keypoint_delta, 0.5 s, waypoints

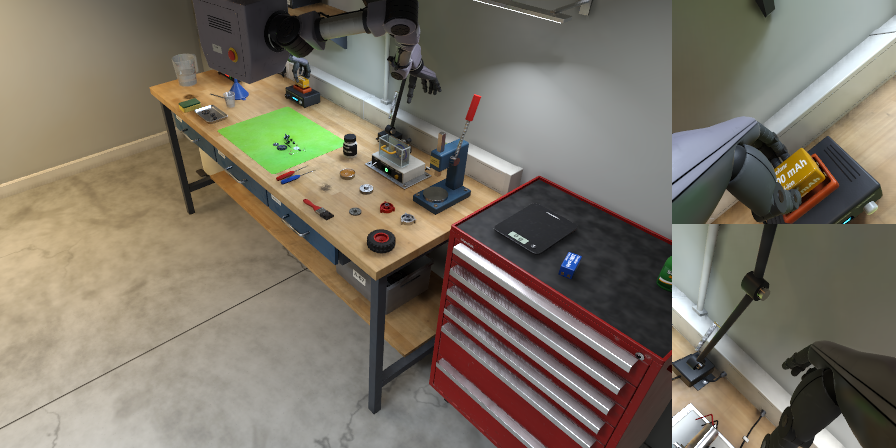R 291 842 1860, 0 100 0, 69 0 72, 96, tips 15 -12 123, 26 105 124, 5 106 125, -16 106 122, -40 102 103. L -197 1035 2511, 0 100 0, -83 0 -56, 33, tips 15 -22 124, 23 -70 125, 5 -69 125, -13 -69 122, -32 -65 110. Base. Camera 1152, -2 61 79, 100 3 0

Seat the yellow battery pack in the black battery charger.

L499519500512500508488500491t502474493i499515496m500508498r500504499l500499500
